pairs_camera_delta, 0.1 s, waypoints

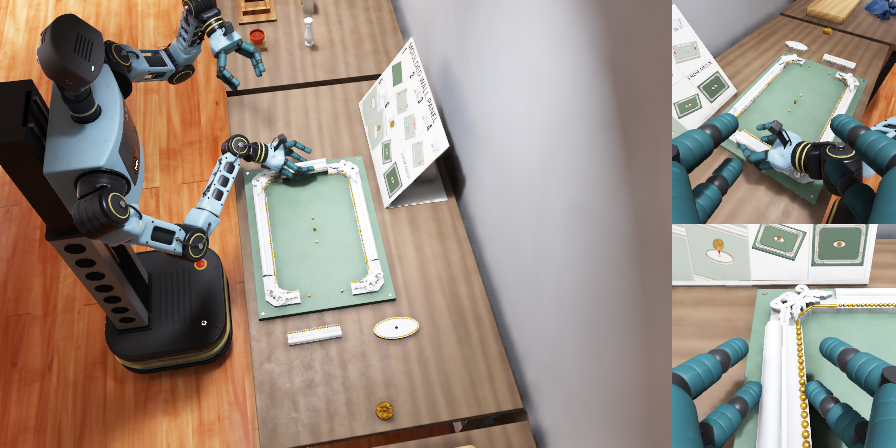R -89 -180 1776, 86 14 49, 16 84 -52, 49, tips 19 -32 131, 19 32 131, -19 23 132, -19 -24 132. L -234 -387 1574, 54 83 11, -77 54 -34, 63, tips 19 40 131, 19 -39 131, -19 -39 131, -19 39 131. Base. Camera 1486, 1 -53 -85

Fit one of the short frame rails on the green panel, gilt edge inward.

R: position x=+0 y=+2 z=+3 rotation rx=-0.1 ry=-0.4 rz=+0.3 grip=-1 thumb thumb_x=+0 thumb_y=-1 thumb_z=+0 index index_x=+0 index_y=+1 index_z=+0 middle middle_x=+0 middle_y=-19 middle_z=-6 ring ring_x=+0 ring_y=+19 ring_z=-6 | L: position x=+1 y=+0 z=+0 rotation rx=+0.1 ry=-0.2 rz=-0.2 grip=-1 thumb thumb_x=+0 thumb_y=+0 thumb_z=+0 index index_x=+0 index_y=+0 index_z=+0 middle middle_x=+0 middle_y=+0 middle_z=+0 ring ring_x=+0 ring_y=+1 ring_z=+0 | base forward=+0 left=+0 turn_left=+0.0
